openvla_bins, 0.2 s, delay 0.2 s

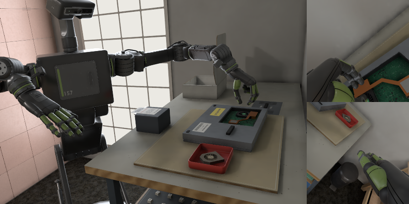R -297 96 766, 5 95 30, 94 6 -34, 29, tips 55 104 74, 27 143 97, 5 153 102, -17 145 98, -40 120 88. L 376 -3 1069, 8 96 27, -86 -7 50, 19, tips 15 -30 124, 24 -64 125, 6 -64 125, -10 -40 66, -22 -39 59. Base. Camera 1290, -8 -95 -29

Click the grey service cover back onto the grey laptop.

128 128 128 128 128 128 78 128 128 128 128 128 128 128 128 128 128 128 128 128 128 128 153 119 153 128 128 128 48 128 136 131 129 124 130 128 124 130 128 128 130 128 128 130 128 128 128
